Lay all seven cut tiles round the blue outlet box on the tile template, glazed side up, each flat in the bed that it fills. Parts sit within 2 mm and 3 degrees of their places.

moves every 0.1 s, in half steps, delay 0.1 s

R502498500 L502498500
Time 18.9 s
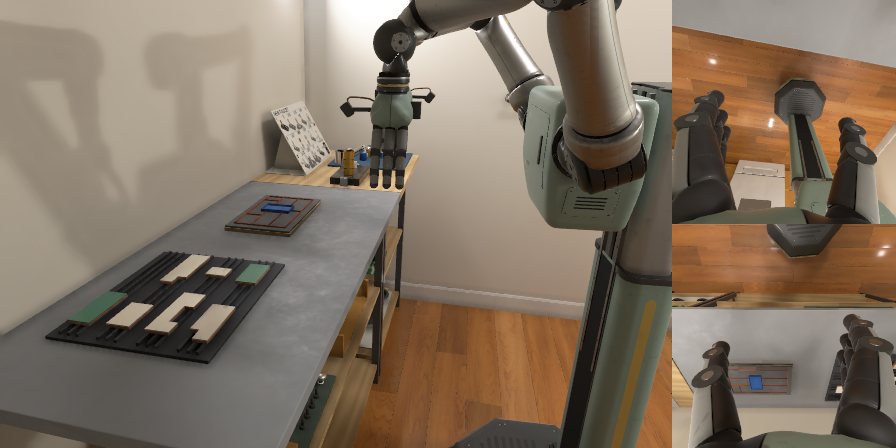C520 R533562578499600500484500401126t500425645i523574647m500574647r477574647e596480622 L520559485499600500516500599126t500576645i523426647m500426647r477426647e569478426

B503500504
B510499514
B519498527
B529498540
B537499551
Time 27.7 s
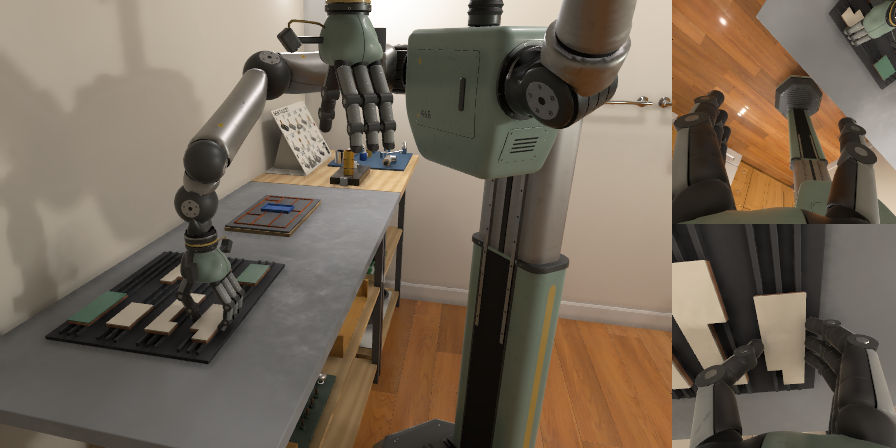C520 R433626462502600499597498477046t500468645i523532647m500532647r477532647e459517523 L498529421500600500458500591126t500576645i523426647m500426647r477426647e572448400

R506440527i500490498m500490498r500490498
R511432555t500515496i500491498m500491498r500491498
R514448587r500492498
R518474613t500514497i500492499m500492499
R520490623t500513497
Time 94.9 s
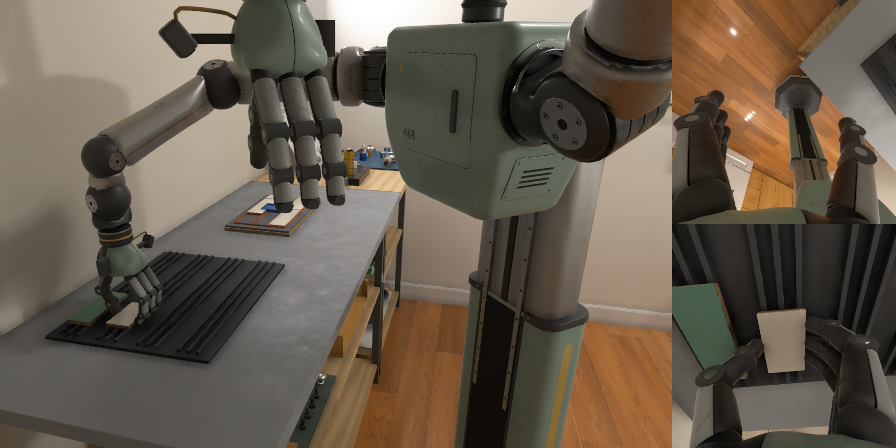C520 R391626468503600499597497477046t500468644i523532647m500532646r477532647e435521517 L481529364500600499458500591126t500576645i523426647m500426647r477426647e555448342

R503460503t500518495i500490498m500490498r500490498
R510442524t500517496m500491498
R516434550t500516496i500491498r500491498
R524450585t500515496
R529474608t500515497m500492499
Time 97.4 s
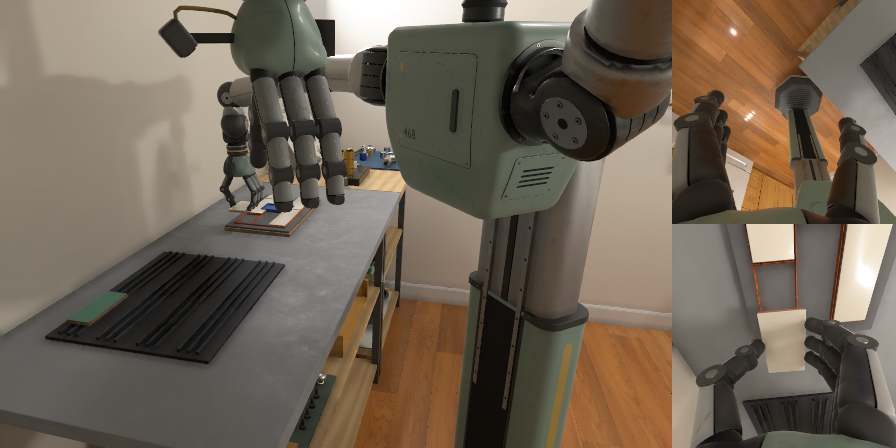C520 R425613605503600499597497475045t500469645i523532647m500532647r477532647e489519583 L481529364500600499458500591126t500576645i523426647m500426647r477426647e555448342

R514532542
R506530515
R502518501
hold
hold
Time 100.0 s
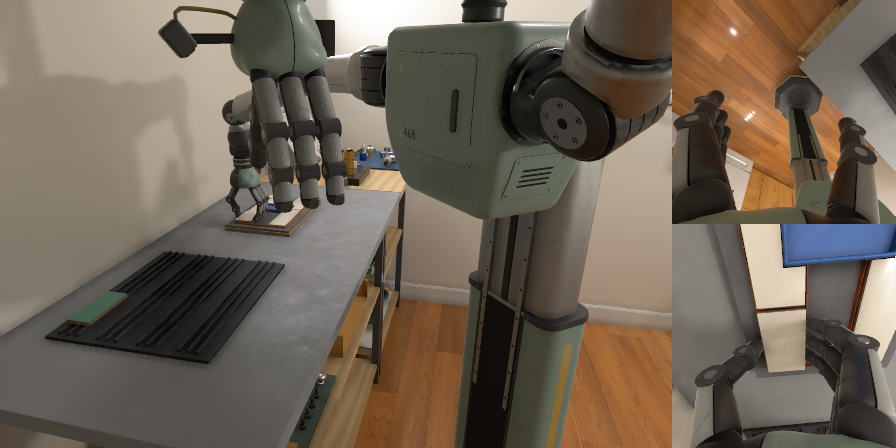C520 R426625613503600499597497475049t500467645i523533647m500533647r477533647e483520580 L481529364500600499458500591126t500576645i523426647m500426647r477426647e555448342

Rt500493500i500506500m500506500r500506500
Rt500492500i500507500m500507500r500507500
Ri500505500m500505500r500505500
Rm500502500
R502486500
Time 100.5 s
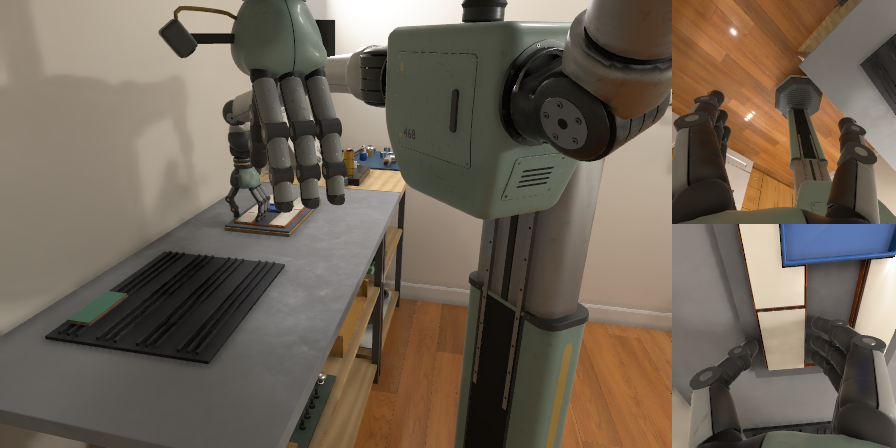C520 R426625613503600499597497475063t500459645i523540647m500540647r477540647e483520580 L481529364500600499458500591126t500576645i523426647m500426647r477426647e555448342

R501466498
R495448477
R483440446
R470452417
R459476395
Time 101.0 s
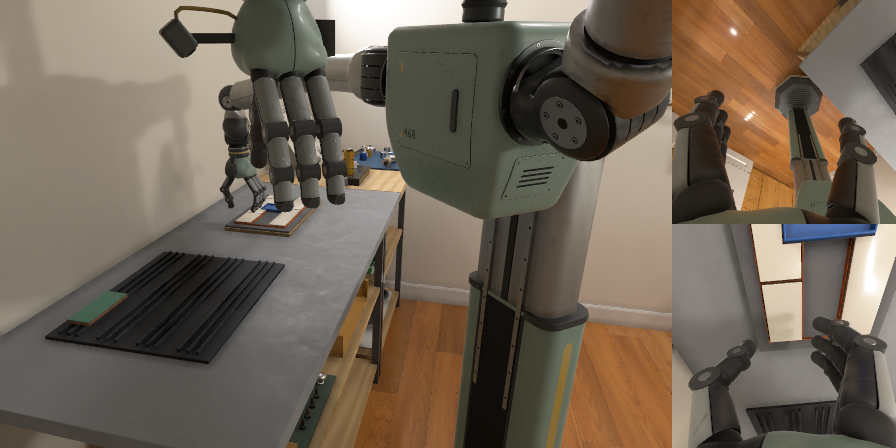C520 R423614605502600499597498475064t500458645i523540647m500540647r477540647e487519582 L481529364500600499458500591126t500576645i523426647m500426647r477426647e555448342

R454492381
R453498379
R453498379
R453496379
R455496379500498500500
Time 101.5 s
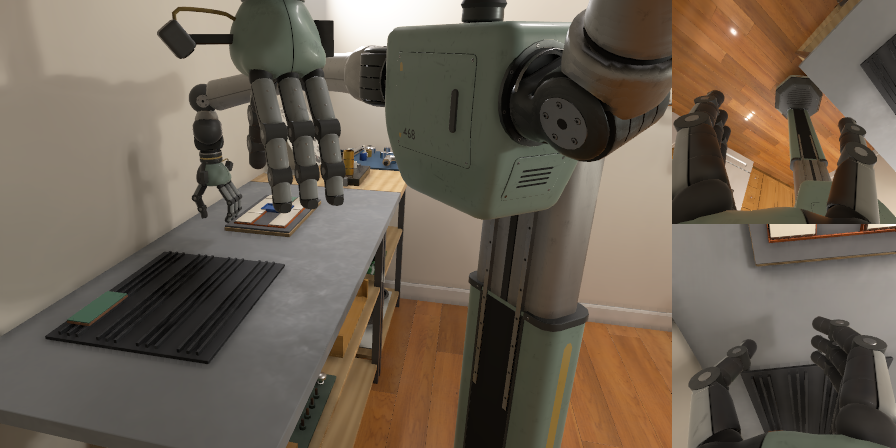C520 R410612573503600500597497475064t500458645i523540647m500540647r477540647e479518578 L481529364500600499458500591126t500576645i523426647m500426647r477426647e555448342

R455498379
R453498379e431492450
R454498381e429490443
R452496382
R454498381
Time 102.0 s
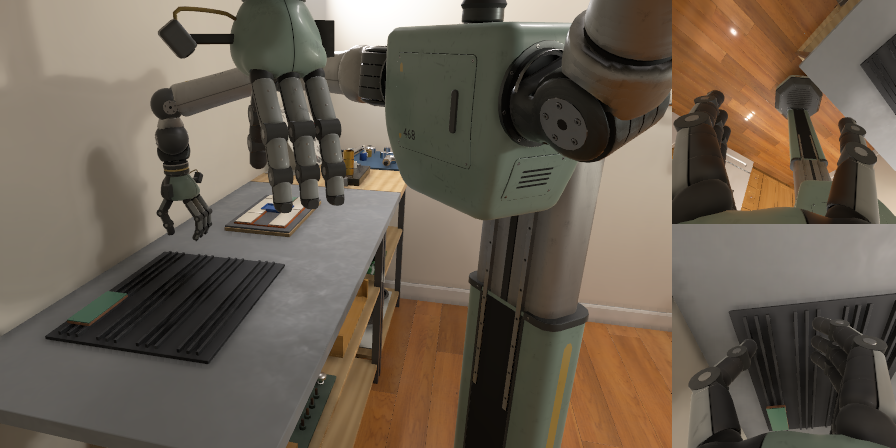C520 R397612541503600500597497476064t500458645i523540647m500540647r477540647e462517566 L481529364500600499458500591126t500576645i523426647m500426647r477426647e555448342

R456498381
R456498381e436492410
R454496381e436490402
R451494380499498502500e443494396
R456498381
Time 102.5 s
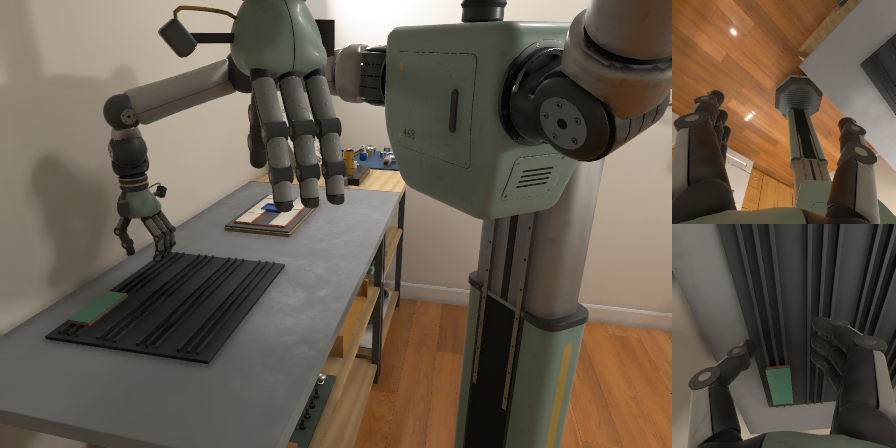C520 R384612508503600499597497476064t500458645i523540647m500540647r477540647e445515544 L481529364500600499458500591126t500576645i523426647m500426647r477426647e555448342

R456498383
R458500391
R465504403
R475510430
R486516458
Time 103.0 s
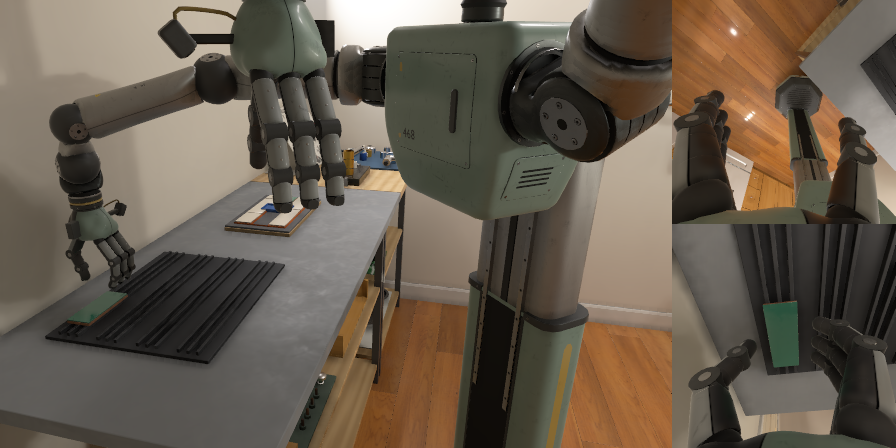C520 R373613479503600499597497476064t500458645i523540647m500540647r477540647e435518513 L481529363500600499458500591126t500576645i523426647m500426647r477426647e555448342

R496514482
R501506496
hold
hold
hold
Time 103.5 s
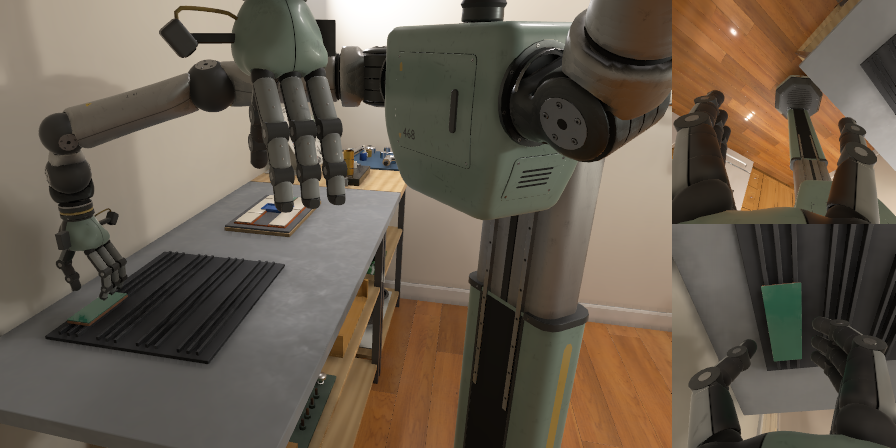C520 R371616475503600499597497476064t500458645i523540647m500540647r477540647e434521504 L481529364500600499458500591126t500576645i523426647m500426647r477426647e556448342

hold
R504498501
R505498503
hold
hold
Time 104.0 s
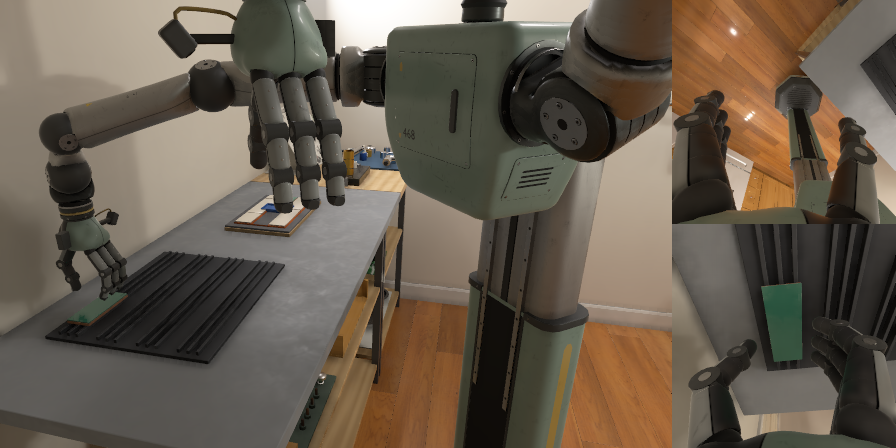C520 R371616475502600499597497476064t500458645i523540647m500540647r477540647e434521504 L481529364500600499458500591126t500576645i523426647m500426647r477426647e555448342

R506498501
hold
R504500501t500501500i500498500m500499500r500498500
R504508501t500504500m500498500
R506518501502498500500t500502500
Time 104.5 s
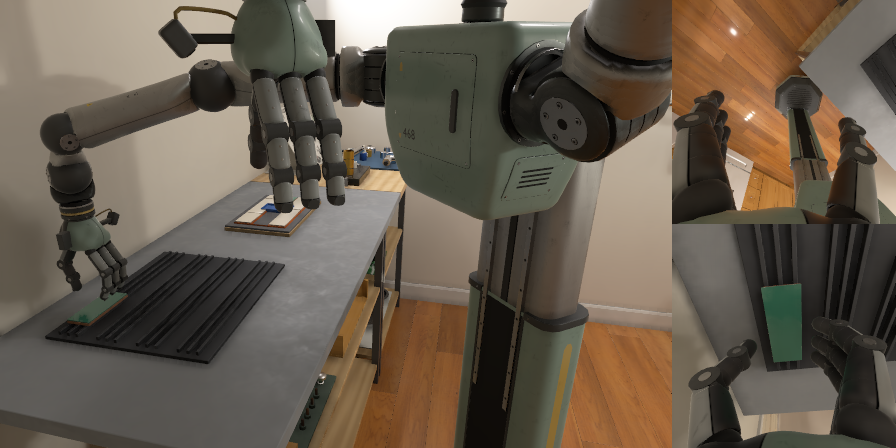C520 R371616475502600499597497476063t500459645i523540647m500540647r477540647e434521505 L481529364500600499458500591126t500576645i523426647m500426647r477426647e555448342

R508528500t500502500
R506534501t500506499i500496499m500496499r500496499
R504532501t500503500i500497500m500497500r500497500
R504524501t500505500
R505512503t500512498i500493499m500493499r500493499
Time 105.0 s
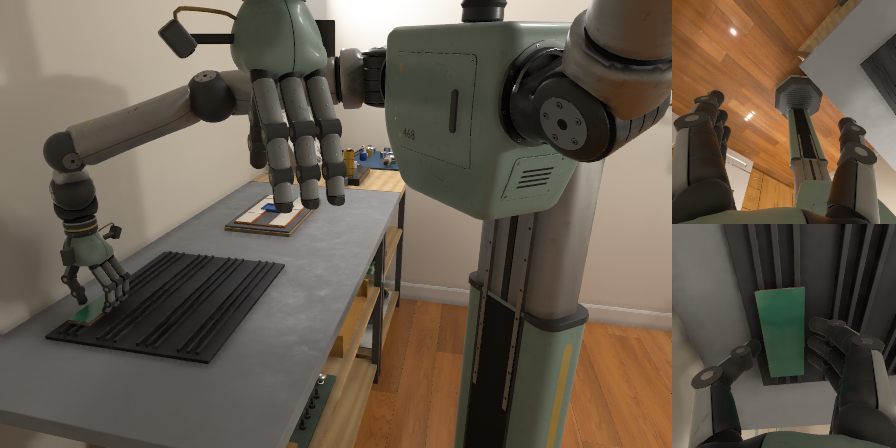C520 R372625475503600500597497477055t500464645i523536647m500536646r477536647e435526502 L481529364500600499458500591126t500576645i523426647m500426647r477426647e555448342

R505504503t500502500i500497500m500497500r500497500
Ri500495500m500495500r500495500
Rt500505500i500497500m500497500r500497500
Rt500516497i500494499m500494499r500494499
Rt500524493i500491498m500491498r500491498
R504496501t500520494
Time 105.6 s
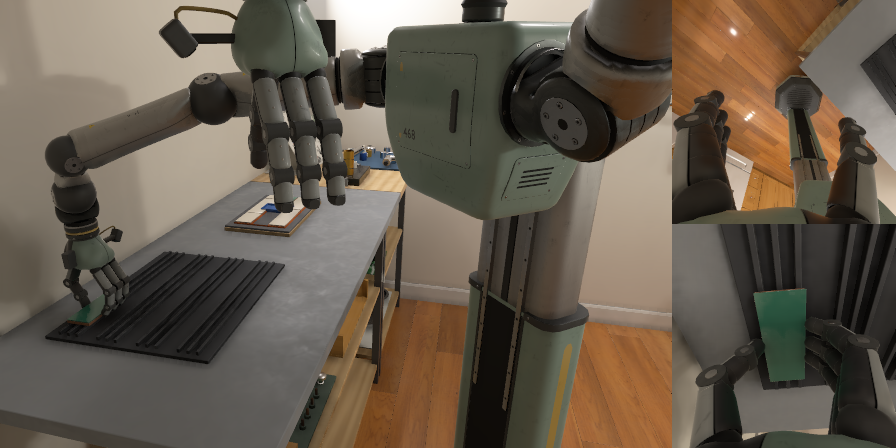C520 R372626476503600500597497477045t500469645i523532646m500532646r477532646e435527501 L481529364500600499458500591126t500576645i523426647m500426647r477426647e555448342

R506478501i500490498m500490498r500490498
R508458508t500517495r500491498
R519438530t500515496i500491498m500491498
R532434558i500492499r500492499
R547452586t500514497m500492499
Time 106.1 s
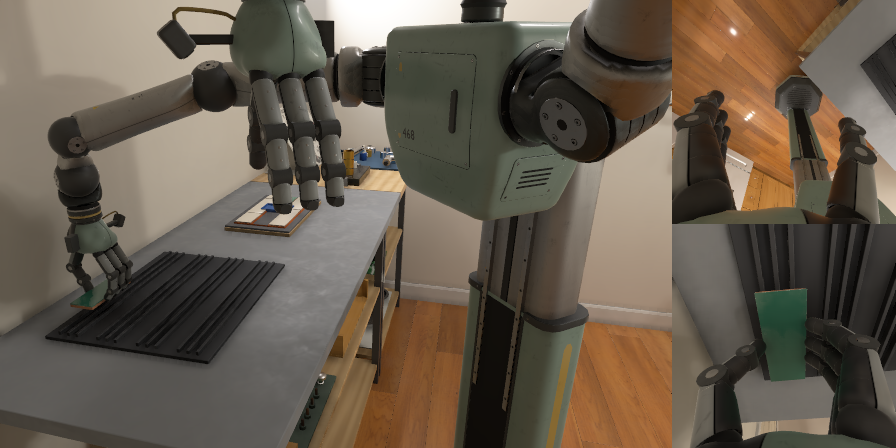C520 R374616480502600500597498477045t500470644i523532646m500532646r477532646e434521509 L481529363500600500458500591126t500576645i523426647m500426647r477426647e556448342

R555478604e527464617
R562494615
R561496611500502498500t500514497i500493499r500493499
R561498611t500513497m500493499
R561498611
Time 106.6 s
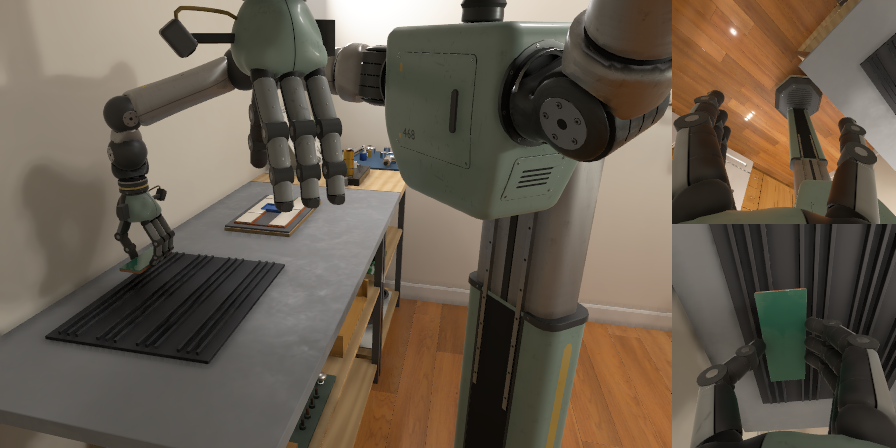C520 R388612509502600500597498477045t500469645i523532647m500532647r477532647e444514542 L481529364500600499458500591126t500576645i523426647m500426647r477426647e555448342

R561496611t500512497
R561496611
R561496611
R561496611i500494499r500494499
R558498610
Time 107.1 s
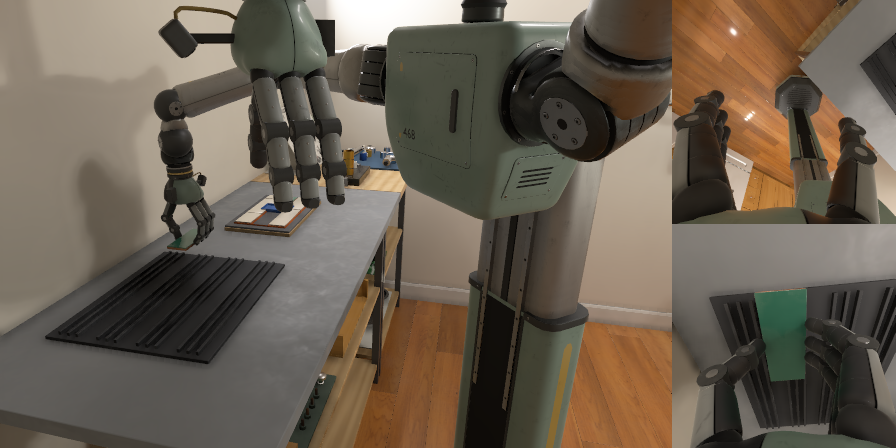C520 R404612540503600500597497476045t500469645i523532647m500532647r477532647e463515567 L481529364500600499458500591126t500576645i523426647m500426647r477426647e555448342

R559498612500502500500
R560496609
R561496611
R561498611500500500500
R561500611
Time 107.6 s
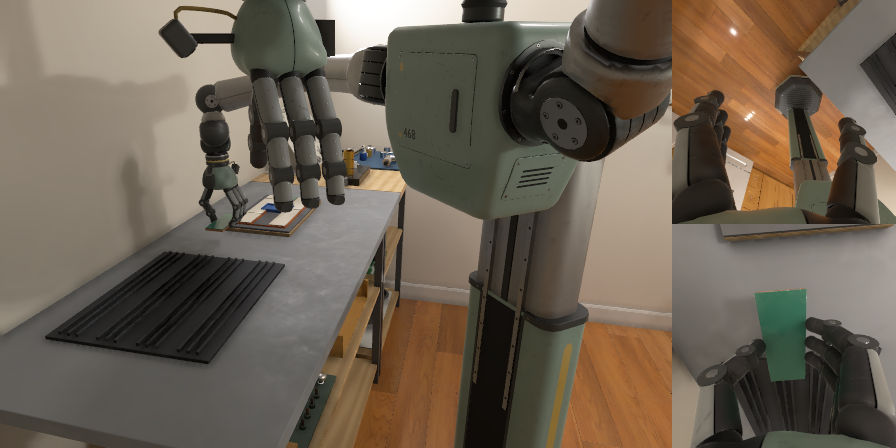C520 R420612570502600499597497476045t500469645i523532647m500532647r477532647e485519581 L481529364500600499458500591126t500576645i523426647m500426647r477426647e555448342

R561498611e554486518 Le498500500
R561498611e542468515 Le498500500
R561498611e531460509 Le496500501
R555502604e521474503
R548514590
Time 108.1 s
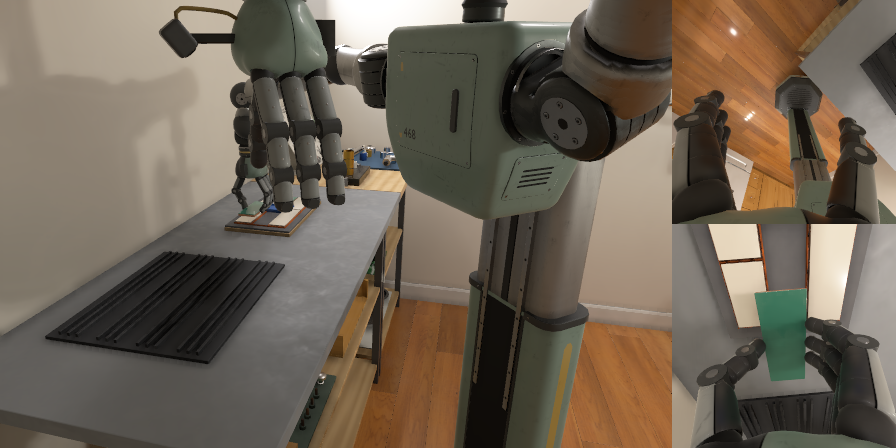C520 R435613601503600499597497476045t500469645i523532647m500532647r477532647e499514586 L481529364500600499458500591126t500576645i523426647m500426647r477426647e555448342

R536528568
R521534538500502500500
R509532512
R504518501
hold
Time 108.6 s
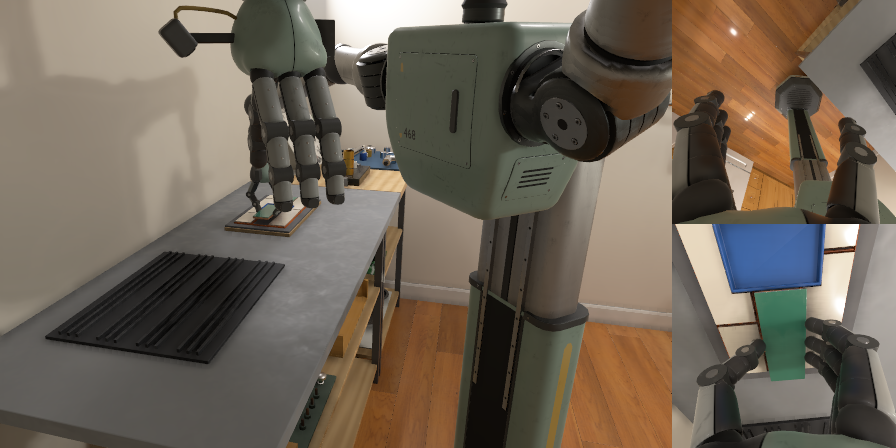C520 R441621614503600499597497475045t500469645i523532647m500532647r477532647e499514586 L481529364500600499458500591126t500576645i523426647m500426647r477426647e555449342

hold
hold
hold
hold
R499496496
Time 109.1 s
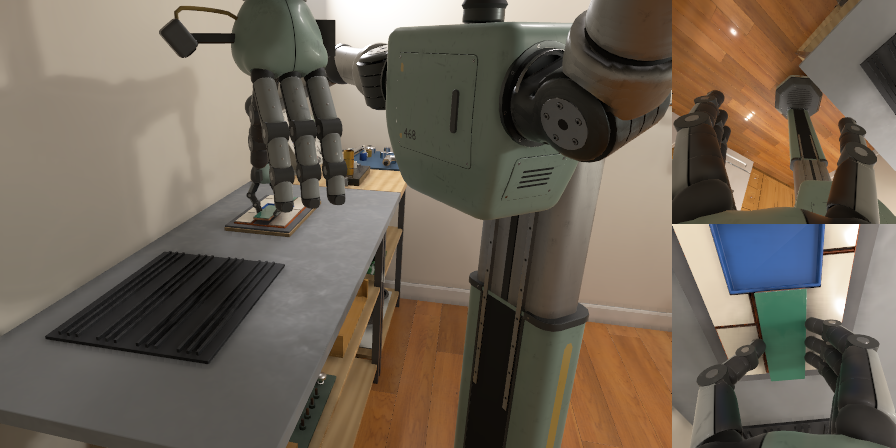C520 R442621614503600499597497475045t500469645i523532647m500532647r477532647e499514586 L481529364500600499458500591126t500576645i523426647m500426647r477426647e555449342

R499496496
hold
hold
R506498499499500496500
R507500496498500490500
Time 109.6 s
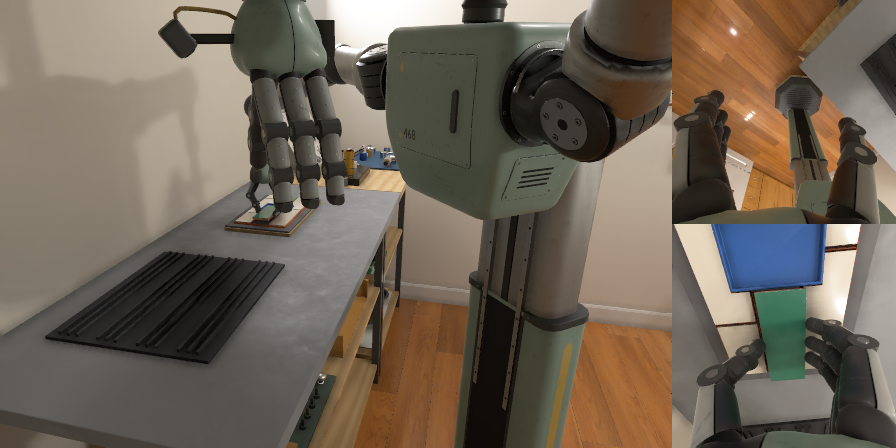C520 R441621614503600499597497475045t500469645i523532647m500532647r477532647e499514586 L481529364500600499458500591126t500576645i523426647m500426647r477426647e555449342

R507500496497500486500
R509500496498500484500
R509502496498500484500
R509502496497500486500
R508502498
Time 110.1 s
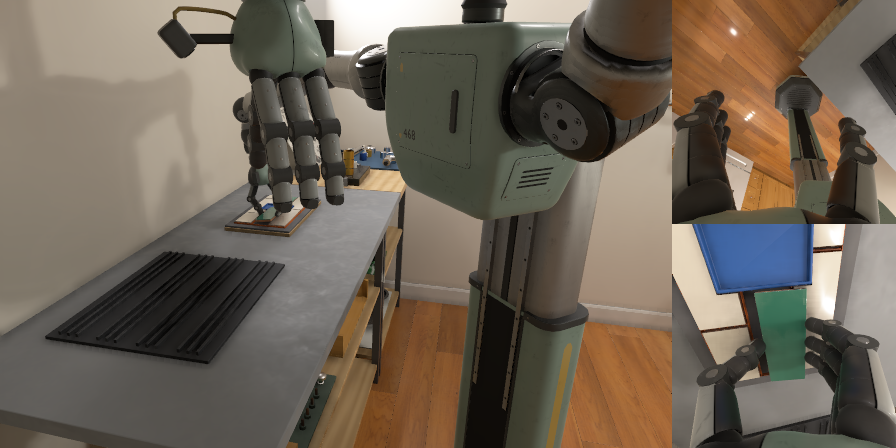C520 R443622613516599497595483475045t500469645i523532647m500532647r477532647e490516583 L481529364500600499458500591126t500576645i523426647m500426647r477426647e555449342

R506504499t500509498i500495499m500495499r500495499
R506504499t500503500i500498500m500498500r500498500
R504502499t500499500i500501500m500501500r500501500
R504500499
R506498499t500499500i500501500m500501500r500501500
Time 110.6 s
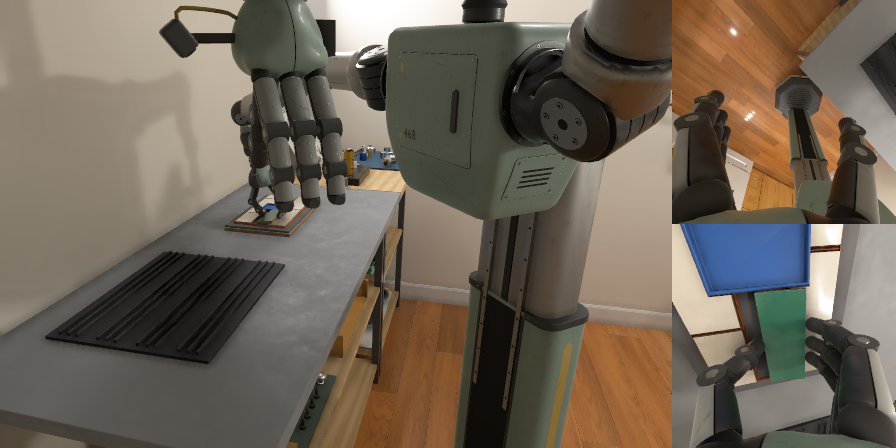C520 R444624613518598496595481475048t500468645i523533647m500533647r477533647e487518582 L481529364500600499458500591126t500576645i523426647m500426647r477426647e555449342

R506496499504500509500i500501500m500501500r500501500
R506494499507500521500t500497500i500503500m500503500r500503500
R506492499506500527500
R504492499506500525500t500497500i500501500m500501500r500501500
R496494499
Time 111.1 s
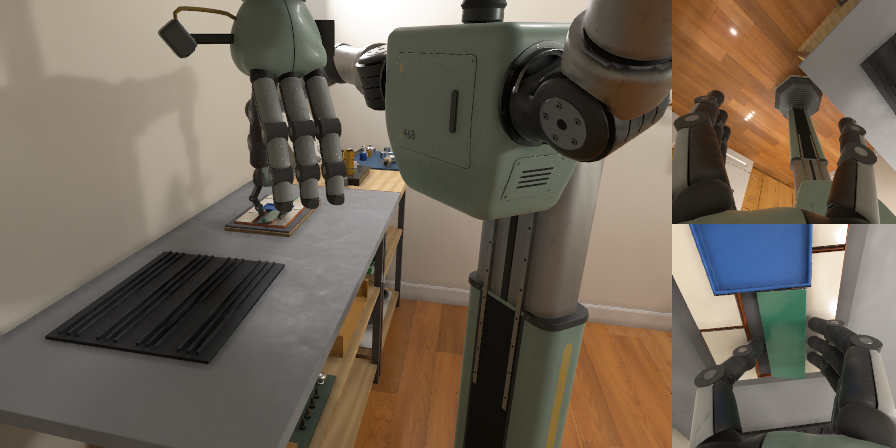C520 R444623613504600500597497475052t500465645i523536647m500536647r477536647e499513586 L481529364500600499458500591126t500576645i523426647m500426647r477426647e555449342

R488498501
R482500502t500499500i500499500
R482500504500500502500
R484498504
R491496504
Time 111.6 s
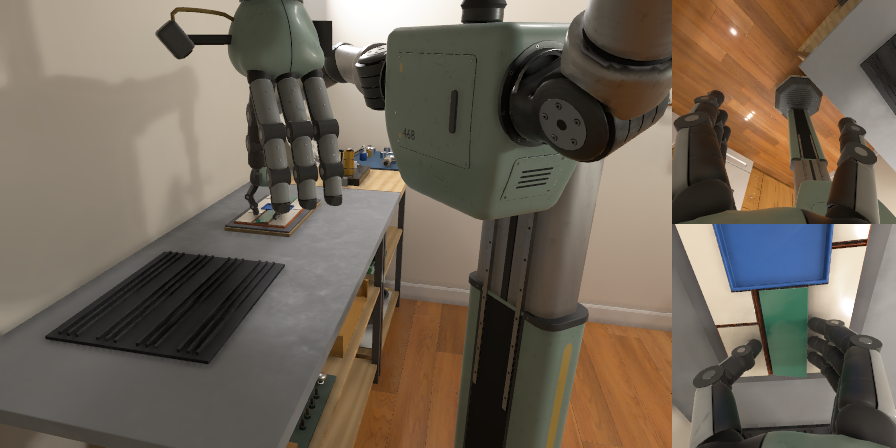C520 R440623614500600501597501475054t500464645i523535647m500536647r477536647e500513587 L480529364500600499458500591126t500576645i523426647m500426647r477426647e555448342

R496496501
hold
Rr500499500
hold
R502496500t500498500i500501500m500501500r500501500
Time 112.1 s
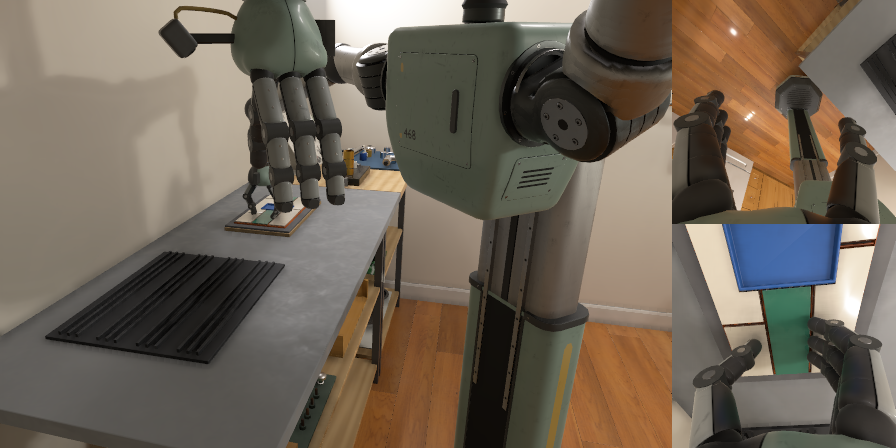C520 R439623614499600501597501475054t500464645i523535647m500536647r477535647e499513586 L481529364500600499458500591126t500576645i523426647m500426647r477426647e555449342

R502480500t500494500i500505500m500504500r500505500
R505458497t500491500i500508500m500508500r500508500
R513434487t500489500i500511500m500510500r500510500e530490505
R526416471t500488500i500511500m500511500r500511500e547476508
R541414447498500499500t500489500i500511500m500511500r500511500e559446505
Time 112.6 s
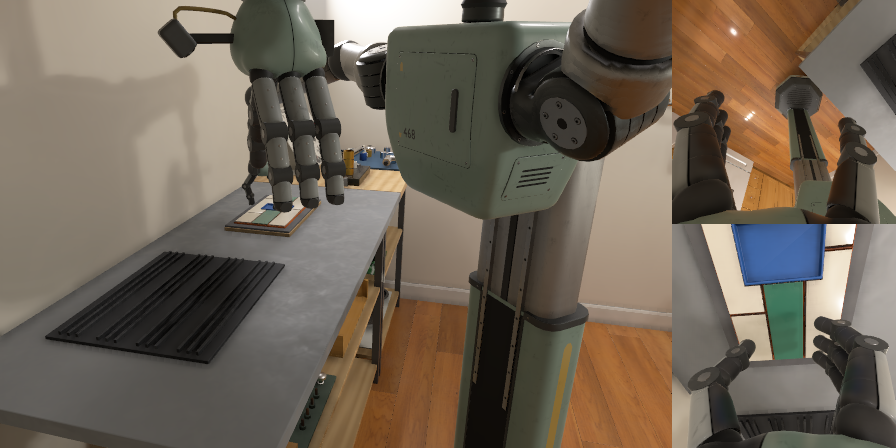C520 R440613612499600501597501475071t500455645i523544647m500544647r477544647e503512587 L481529364500600499458500591126t500576645i523426647m500426647r477426647e555448342

R557422429t500492500e567426499
R564436415e572430493
R567448410e567438488
R563460418
R554468432
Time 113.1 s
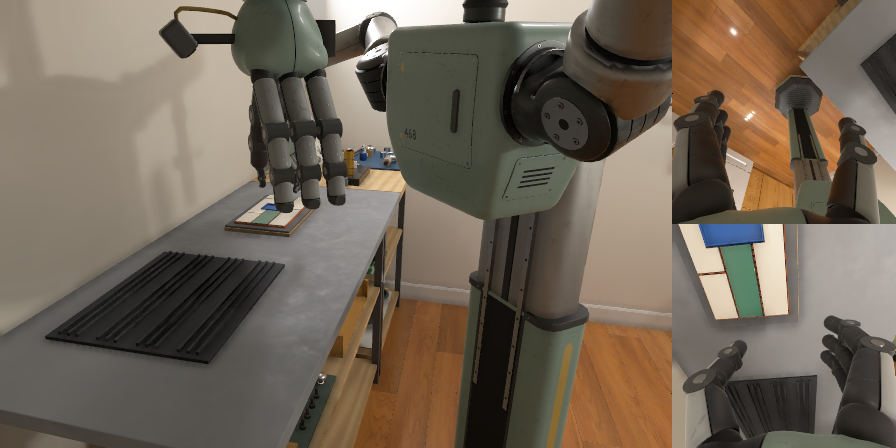C520 R456595592500600501597501475089t500446645i523553647m500553647r477553647e522495587 L481529364500600499458500591126t500576645i523426647m500426647r477426647e555448342

R540476450e535474490
R527484465e516468488
R514492482e504478493
R506496492
hold
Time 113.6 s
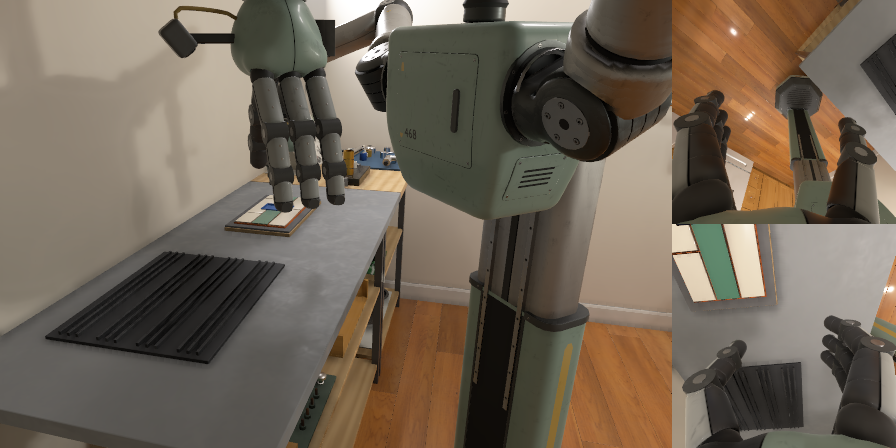C520 R463590582500600501597500475090t500446645i523553647m500553647r477553647e530487584 L481529364500600499458500591126t500576645i523426647m500426647r477426647e555448342

hold
hold
hold
R504498499
hold
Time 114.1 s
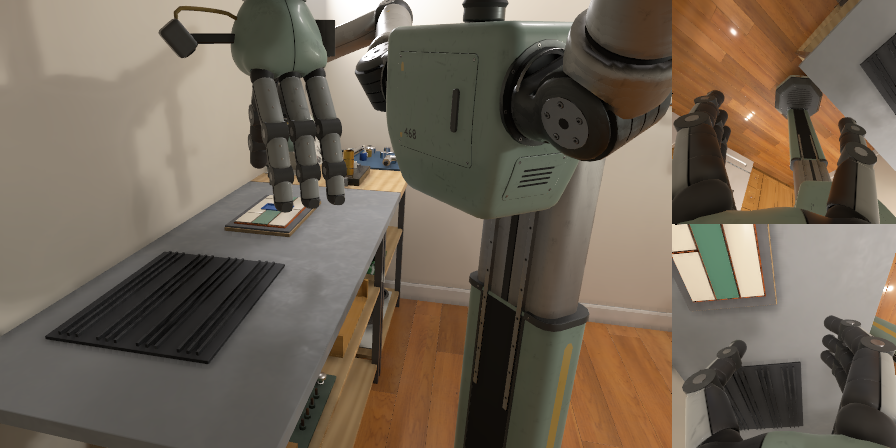C520 R463590582500600500597500475090t500446645i523553647m500553647r477553647e530487584 L481529364500600499458500591126t500576645i523426647m500426647r477426647e555448342

hold
hold
hold
hold
hold
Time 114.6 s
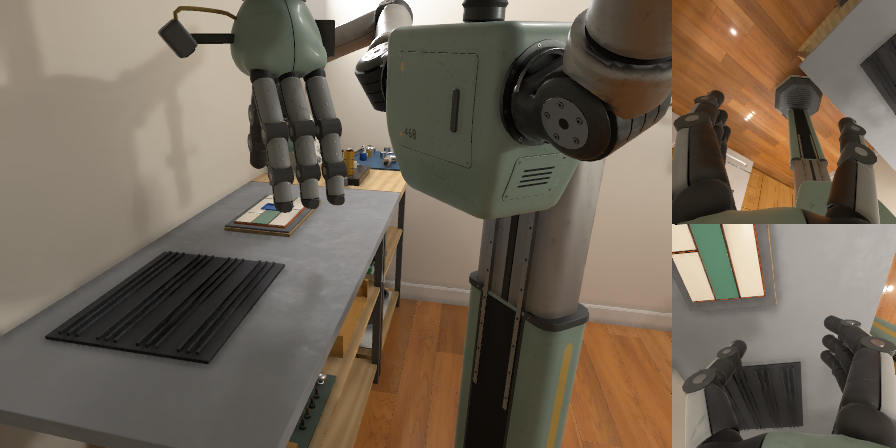C520 R463590582500600500597500475090t500446645i523553647m500553647r477553647e530487584 L481529364500600499458500591126t500576645i523426647m500426647r477426647e555448342

done
